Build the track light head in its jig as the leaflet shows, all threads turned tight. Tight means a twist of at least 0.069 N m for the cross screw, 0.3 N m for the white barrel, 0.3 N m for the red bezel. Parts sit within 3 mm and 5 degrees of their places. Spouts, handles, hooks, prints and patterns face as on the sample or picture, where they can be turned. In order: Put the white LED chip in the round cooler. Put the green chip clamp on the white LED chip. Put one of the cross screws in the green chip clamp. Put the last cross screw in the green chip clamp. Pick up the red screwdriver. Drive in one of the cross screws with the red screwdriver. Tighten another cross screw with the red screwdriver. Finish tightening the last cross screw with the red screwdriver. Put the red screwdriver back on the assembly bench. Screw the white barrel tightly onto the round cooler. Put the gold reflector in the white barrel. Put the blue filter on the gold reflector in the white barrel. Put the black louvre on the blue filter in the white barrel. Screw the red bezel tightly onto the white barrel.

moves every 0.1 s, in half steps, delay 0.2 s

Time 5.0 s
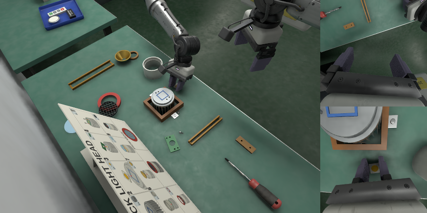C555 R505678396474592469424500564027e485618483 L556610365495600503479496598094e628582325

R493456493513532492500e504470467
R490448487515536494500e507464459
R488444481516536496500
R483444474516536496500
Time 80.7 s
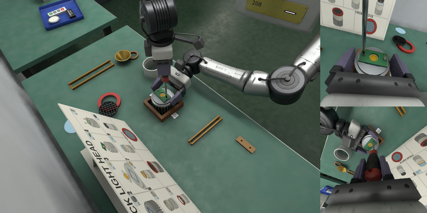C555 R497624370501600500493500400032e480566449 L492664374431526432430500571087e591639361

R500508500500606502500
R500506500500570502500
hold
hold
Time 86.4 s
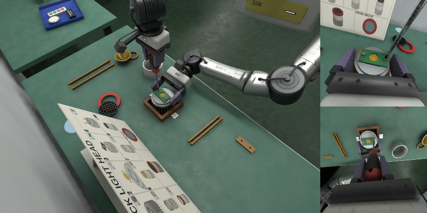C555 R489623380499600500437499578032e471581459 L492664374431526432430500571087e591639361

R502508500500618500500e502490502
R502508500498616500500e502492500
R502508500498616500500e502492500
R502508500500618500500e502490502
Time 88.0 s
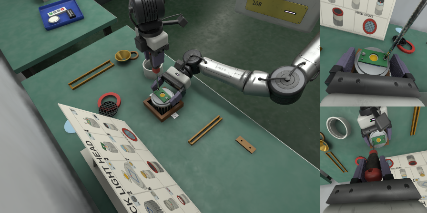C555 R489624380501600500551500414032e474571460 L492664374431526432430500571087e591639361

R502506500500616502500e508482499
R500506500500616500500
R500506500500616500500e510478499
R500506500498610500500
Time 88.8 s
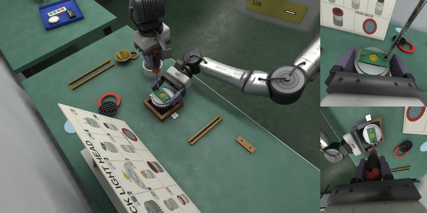C555 R489624380500600500419500442032e477564459 L492664374431526432430500571087e591639361

R500498500498486500500
R500490500498464500500
R500488500500430500500e497506504
R498492500500402498500e494510503
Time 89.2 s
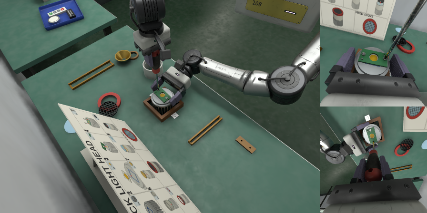C555 R489624380500600500417500444032e477564459 L492664374431526432430500571087e591639361

R498498500500388500500e492516501
R500500500500384500500
R502500500500382500500
R500500498500382500500e494518499
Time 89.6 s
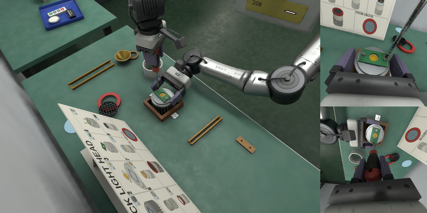C555 R489622380500600499465499406032e475566460 L492664374431526432430500571087e591639361

R500498500500384500500
R500498500500384500500
R500500500500382500500e496514499
R500500500500382500500
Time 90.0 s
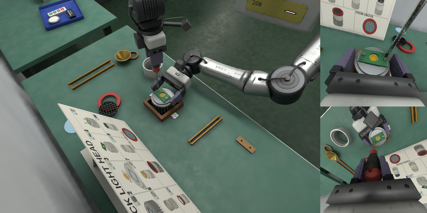C555 R489622380501600500546499411032e474570460 L492664374431526432430500571087e591639361

R500498500500382500500
R500500500500384500500e496514499
R500500500500384500500
R500498500500384502500
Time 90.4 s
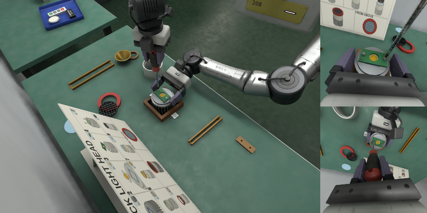C555 R489622380501600500597499475032e473574460 L492664374431526432430500571087e591639361

R500500500500382500500e498512496
R500500500500382500500
R500500500500384500500
R500500500500384500500e498510498
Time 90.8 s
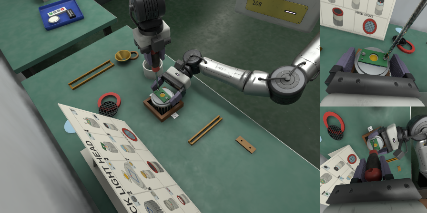C555 R489622380500600500584500554032e472577459 L492664374431526432430500571087e591639361

R500498500500382500500
R500498500500382500500
R500500500500382500500e498510498
R500500500500388500500
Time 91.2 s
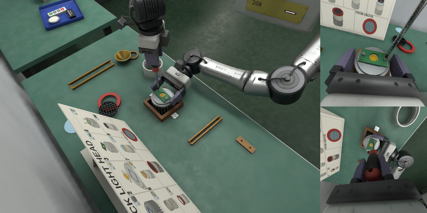C555 R489622380500600501517500599032e471579459 L492664374431526432430500571087e591639361

R500504500500414500500
R498508500500446500500
R498510500500472500500
R500510500500498500500
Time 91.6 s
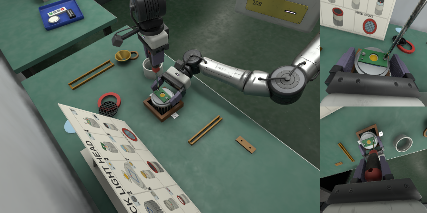C555 R489622380499600500449499586032e471582459 L492664374431526432430500571087e591639361

R500508500500544500500e502494498
R500508500500586500500e502488502
R500508500500610500500e502490502
R502508500500616500500e502492500
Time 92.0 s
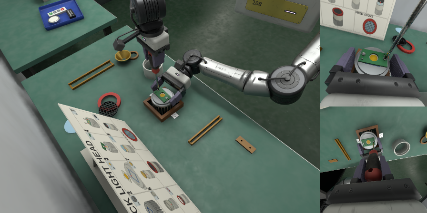C555 R489624380499600500444499583032e471582459 L492664374431526432430500571087e591639361

R502508500500616500500e502492500
R502508500500616500500e502492500
R500508500500616500500e502492500
R500508500500616500500e502492500
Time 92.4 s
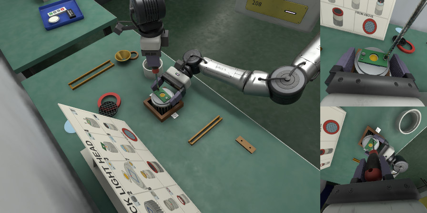C555 R489624380500600501519499598032e471579459 L492664374431526432430500571087e591639361

R502508500500618500500e502490502
R502508500500616502500e502490502
R502508500500616500500e502490502
R500508500498616500500e502490502
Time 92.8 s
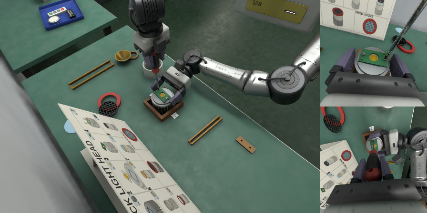C555 R489624380500600501584499554032e472577459 L492664374431526432430500571087e591639361

R500508500500616500500e502490502
R502508500500616500500e502490502
R502508500500616500500e504486501
R502508500500616500500
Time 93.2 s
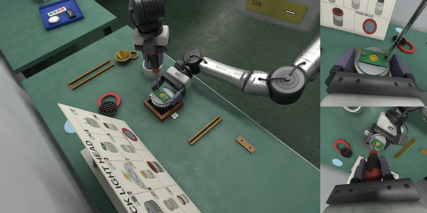C555 R489624380501600501597499477032e473575459 L492664374431526432430500571087e591639361

R500508500500616500500
R500508500498618500500e504488501
R500508500498616500500e504486501
R502508500500616502500e506482499
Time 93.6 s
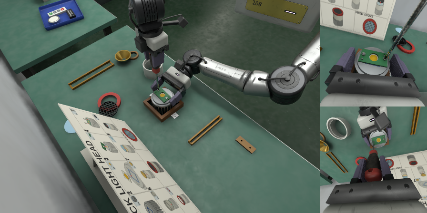C555 R489624380501600501559500419032e473572459 L492664374431526432430500571087e591639361

R502508500500616500500e506482499
R500508500498618500500e508482499
R500508500498618500500e508484499
R502506500500610500500e508484497
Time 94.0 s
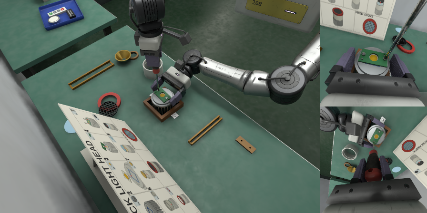C555 R489624380500600500483500402032e475568459 L492664374431526432430500571087e591639361

R502506500500572500500
hold
hold
hold
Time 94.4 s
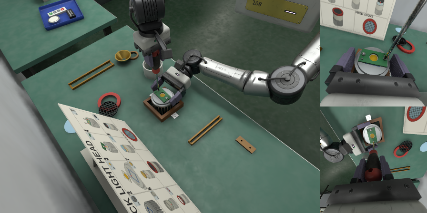C555 R489624380500600500417500444032e476565459 L492664374431526432430500571087e591639361

R500498500500486500500
R500490500500466500500
R500488500500432500500
R498494500500404500500e492516503
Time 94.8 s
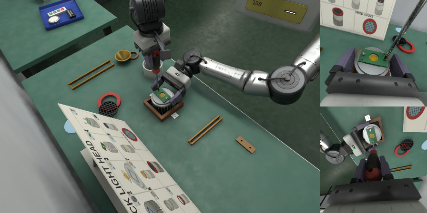C555 R489624380500600500416500445032e476565459 L492664374431526432430500571087e591639361

R500498500500388500500
R500500498500384498500e494516501
R500500500500382500500
R500500500500382500500
